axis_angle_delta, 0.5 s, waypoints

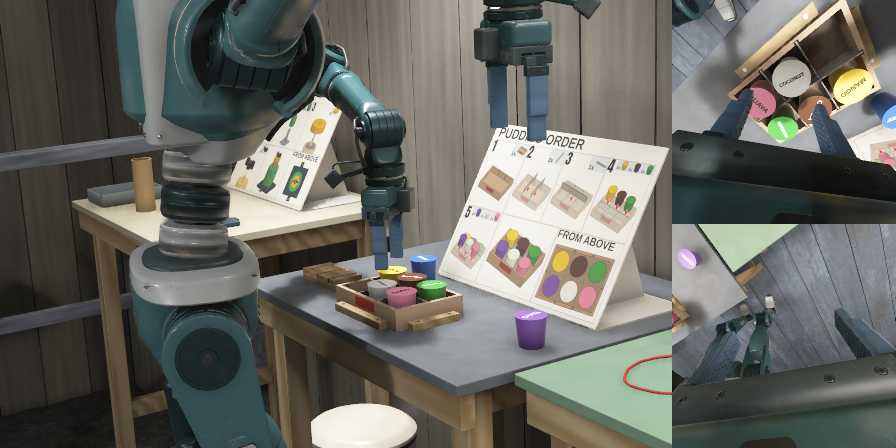R 340 -339 1175, 0 0 -100, 0 -100 0, 110. L 300 145 901, 1 -1 -100, 54 84 0, 68. Base. Camera -132 -1571 1367, 19 96 -22, 98 -21 -6

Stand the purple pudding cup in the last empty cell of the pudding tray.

right position: 0.0 0.0 -0.1
left position: 9.8 -13.2 0.6; rotation: 0.02 0.00 -1.00 35.5
base: 0.0 0.0 0.0
